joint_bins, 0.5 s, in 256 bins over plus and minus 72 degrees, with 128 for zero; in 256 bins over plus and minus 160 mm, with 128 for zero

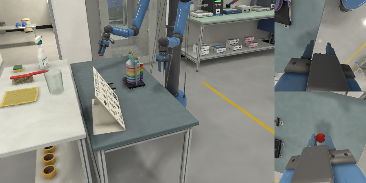R joints 6 22 88 0 -81 -1, 663 -273 160, 48 -4 -88, -8 -100 0, 31. L joints 13 20 89 0 -109 -126, 539 319 121, 0 0 -100, -91 40 1, 44. Torso joints 723. Base. Camera 1893 1248 822, -66 -58 -48, -65 76 -2

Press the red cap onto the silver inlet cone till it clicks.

105 135 132 119 117 146 0 128 128 128 128 128 128 118 128 128 128 128
